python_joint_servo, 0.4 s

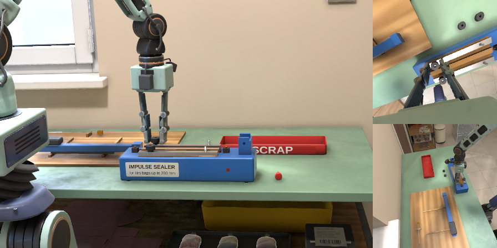R joints 24 38 -13 109 15 35 144, 417 -262 104, 0 1 -100, -18 -98 -1, 30. Torso joints 417. Base. Camera -1110 -613 504, 96 17 -23, 16 -99 -5
arm.servo_j([0.422, 0.668, -0.221, 1.899, 0.255, 0.607, 2.516])
arm.gripper.move(0.030)
torso.move(0.417)
base.move(0.000, 0.000, 0.000)

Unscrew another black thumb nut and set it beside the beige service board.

arm.servo_j([0.410, 0.669, -0.237, 1.900, 0.272, 0.609, 2.562])
arm.gripper.move(0.016)
